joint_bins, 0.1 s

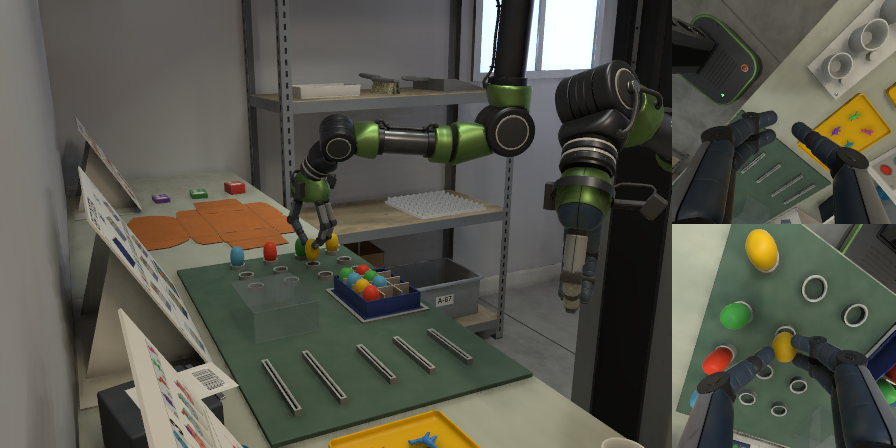R joints 17 -5 100 -26 -64 -137, 457 -383 872, 0 0 -100, -57 82 0, 17, tips 0 -18 145, 12 16 146, -12 16 147. L joints 6 -19 131 -21 -78 -148, 379 290 981, 0 0 -100, 77 64 0, 16, tips 0 17 146, 12 -16 146, -12 -16 146. Torso joints 736. Base. Camera 905 803 1266, -38 -88 -27, -92 40 -2

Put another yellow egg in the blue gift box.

122 126 139 127 118 128 3 128 128 128 128 128 128 128 128 128 128 128 128 128 128 128 31 128 128 128 128 128 128 128 128 128 128 128 128 128
